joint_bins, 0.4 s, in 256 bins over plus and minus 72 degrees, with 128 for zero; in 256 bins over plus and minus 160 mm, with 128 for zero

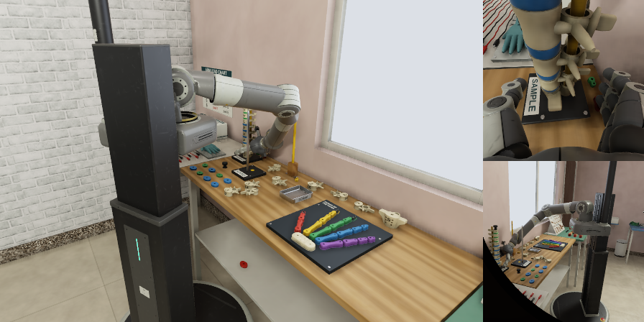R joints 44 97 53 81 13 21 -36, 745 128 55, 45 74 -50, 86 -52 0, 140, tips 0 -83 176, 30 81 178, 0 80 178, -30 81 178. Torso joints 876. Base. Camera -665 -705 644, 78 50 -37, 54 -84 0

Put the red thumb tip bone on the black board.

128 128 128 128 128 128 128 234 128 128 128 128 128 128 128 128 128 128 128 128 128 128 128 128
